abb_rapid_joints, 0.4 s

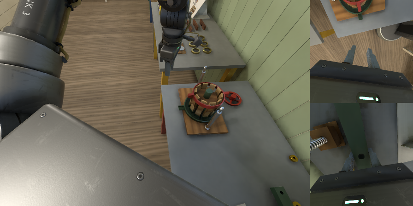R joints 78 86 -120 128 -56 -25 -88, 243 -478 45, 0 0 -100, -54 84 0, 40. L joints 120 23 -115 104 -70 23 85, 520 180 312, 0 -1 -100, -99 -10 0, 34. Torso joints 738. Base. Camera 114 31 683, 50 27 -82, 47 -88 0
T_ROB_R: MoveAbsJ [78.0,85.7,-119.7,128.1,-55.5,-24.9,-87.7], vmax, fine, tool0;
T_ROB_R: g_MoveTo 39.9;
T_ROB_L: MoveAbsJ [119.6,23.1,-115.4,103.9,-70.1,23.4,84.7], vmax, fine, tool0;
T_ROB_L: g_MoveTo 33.8;
Set_torso [738.4];
Set_base [0.0,0.0,0.0];

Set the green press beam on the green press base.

T_ROB_R: MoveAbsJ [88.6,70.0,-114.3,134.3,-71.1,-16.6,-60.0], vmax, fine, tool0;
T_ROB_R: g_MoveTo 29.9;
T_ROB_L: MoveAbsJ [119.5,23.3,-115.4,104.2,-70.0,23.2,84.9], vmax, fine, tool0;
Set_torso [739.6];
